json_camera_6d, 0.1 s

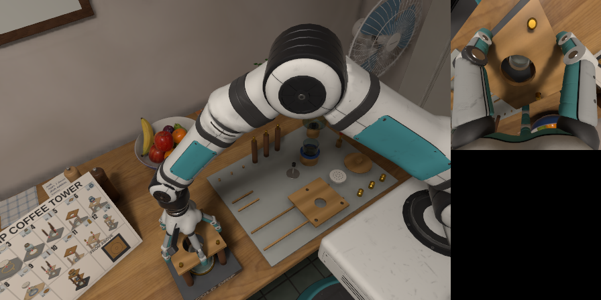R -103 244 877, 11 68 73, -51 -59 62, 152, tips 0 -89 147, 79 -27 147, 48 65 148, -48 66 148, -79 -27 147. Base. Camera 949, -10 -67 -73
{"arm": {"position": [-0.103, 0.244, 0.877], "rotation": [-0.852, 0.440, -0.282, -0.512, -0.592, 0.623], "gripper": 0.152, "thumb": [0.000, -0.089, 0.147], "index": [0.079, -0.027, 0.147], "middle": [0.048, 0.065, 0.148], "ring": [-0.048, 0.066, 0.148], "little": [-0.079, -0.027, 0.147]}, "base": [0.000, 0.000, 0.000]}

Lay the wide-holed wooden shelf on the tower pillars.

{"arm": {"position": [-0.102, 0.247, 0.879], "rotation": [-0.852, 0.440, -0.283, -0.512, -0.592, 0.623], "gripper": 0.147, "thumb": [0.000, -0.088, 0.147], "index": [0.077, -0.027, 0.148], "middle": [0.049, 0.064, 0.148], "ring": [-0.049, 0.065, 0.148], "little": [-0.077, -0.027, 0.148]}, "base": [0.000, 0.000, 0.000]}
